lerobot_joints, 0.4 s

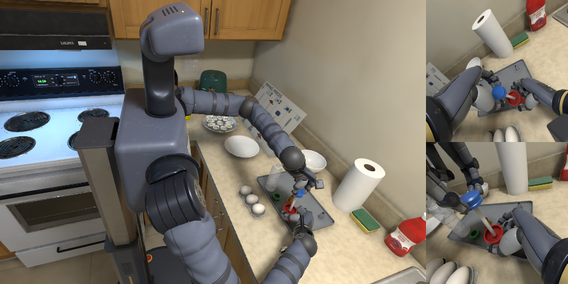R joints 25 34 -43 90 80 -32 23, 544 -51 960, -12 82 -56, 99 15 0, 31, tips 17 15 125, 16 77 125, 6 45 63, -10 43 56, -22 42 51. L joints 82 6 -91 92 46 -97 102, 542 -49 1077, 0 0 -100, -95 -30 0, 32, tips 16 -24 124, 23 -70 125, 6 -72 125, -10 -40 60, -21 -40 54. Torso joints 830. Base. Camera 50 -524 1719, 21 77 -61, 98 -20 9
{"right_j1.pos": 24.9, "right_j2.pos": 33.7, "right_j3.pos": -42.6, "right_j4.pos": 89.8, "right_j5.pos": 80.2, "right_j6.pos": -32.3, "right_j7.pos": 23.1, "right_grip.pos": 32, "right_thumb_x.pos": 16.6, "right_thumb_y.pos": 15.0, "right_thumb_z.pos": 124.5, "right_index_x.pos": 16.0, "right_index_y.pos": 77.1, "right_index_z.pos": 125.4, "right_middle_x.pos": 6.1, "right_middle_y.pos": 44.6, "right_middle_z.pos": 62.9, "right_ring_x.pos": -10.4, "right_ring_y.pos": 42.9, "right_ring_z.pos": 55.7, "right_little_x.pos": -22.0, "right_little_y.pos": 41.8, "right_little_z.pos": 50.7, "left_j1.pos": 81.6, "left_j2.pos": 6.5, "left_j3.pos": -90.6, "left_j4.pos": 92.3, "left_j5.pos": 45.6, "left_j6.pos": -97.2, "left_j7.pos": 101.8, "left_grip.pos": 33, "left_thumb_x.pos": 15.8, "left_thumb_y.pos": -23.8, "left_thumb_z.pos": 124.1, "left_index_x.pos": 23.5, "left_index_y.pos": -70.1, "left_index_z.pos": 124.7, "left_middle_x.pos": 6.4, "left_middle_y.pos": -71.8, "left_middle_z.pos": 124.8, "left_ring_x.pos": -9.7, "left_ring_y.pos": -40.0, "left_ring_z.pos": 60.2, "left_little_x.pos": -21.0, "left_little_y.pos": -39.6, "left_little_z.pos": 54.3, "t1.pos": 829.8, "forward.pos": 0.0, "left.pos": 0.0, "turn_left.pos": 0.0}

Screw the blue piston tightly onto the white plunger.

{"right_j1.pos": 25.0, "right_j2.pos": 33.7, "right_j3.pos": -42.6, "right_j4.pos": 89.5, "right_j5.pos": 80.4, "right_j6.pos": -32.4, "right_j7.pos": 23.0, "right_grip.pos": 17, "right_thumb_x.pos": 16.9, "right_thumb_y.pos": 36.2, "right_thumb_z.pos": 120.5, "right_index_x.pos": 17.0, "right_index_y.pos": 55.6, "right_index_z.pos": 120.4, "right_middle_x.pos": 6.1, "right_middle_y.pos": 44.6, "right_middle_z.pos": 62.9, "right_ring_x.pos": -10.6, "right_ring_y.pos": 43.2, "right_ring_z.pos": 55.3, "right_little_x.pos": -21.4, "right_little_y.pos": 41.0, "right_little_z.pos": 51.3, "left_j1.pos": 83.1, "left_j2.pos": 19.0, "left_j3.pos": -91.9, "left_j4.pos": 99.5, "left_j5.pos": 50.6, "left_j6.pos": -67.5, "left_j7.pos": 63.0, "left_grip.pos": 17, "left_thumb_x.pos": 15.8, "left_thumb_y.pos": -42.6, "left_thumb_z.pos": 119.1, "left_index_x.pos": 23.2, "left_index_y.pos": -61.8, "left_index_z.pos": 122.7, "left_middle_x.pos": 6.4, "left_middle_y.pos": -61.4, "left_middle_z.pos": 121.9, "left_ring_x.pos": -9.7, "left_ring_y.pos": -41.0, "left_ring_z.pos": 57.2, "left_little_x.pos": -21.0, "left_little_y.pos": -40.6, "left_little_z.pos": 52.3, "t1.pos": 829.4, "forward.pos": 0.2, "left.pos": 0.0, "turn_left.pos": 0.0}
